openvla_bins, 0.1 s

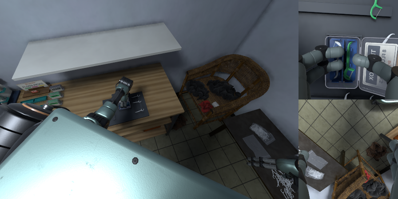R 555 324 534, 0 53 85, -91 -35 21, 126, tips 0 -75 146, 12 74 147, -12 74 147. L -215 35 895, -30 58 76, -28 -81 51, 12, tips 0 15 130, 12 -14 131, -12 -14 131. Base. Head 24 58. Camera 818, 0 -53 -85

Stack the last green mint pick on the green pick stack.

128 128 128 128 128 128 255 128 128 128 128 128 128 128 128 128 128 127 127 128 128 128 26 128 128 128 128 128 128 128 128 128 128 128 128 128 128
